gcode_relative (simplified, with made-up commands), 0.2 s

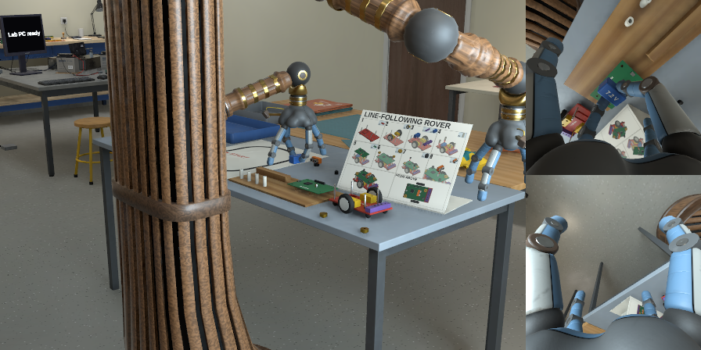R 514 -631 968, 0 0 -100, 0 100 0, 195, tips 0 -110 179, 109 0 179, 0 109 179, -109 0 179. L 484 137 910, 0 0 -100, 6 100 0, 23, tips 0 21 178, 116 0 177, 0 -22 178, -117 0 177. Base. Camera -1030 -1512 1467, 61 74 -27, 77 -64 -1

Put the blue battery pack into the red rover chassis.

T2 G91 G1 X2.3 Y-42.4 Z1.9 A0.0 B0.0 C0.0 S8.7
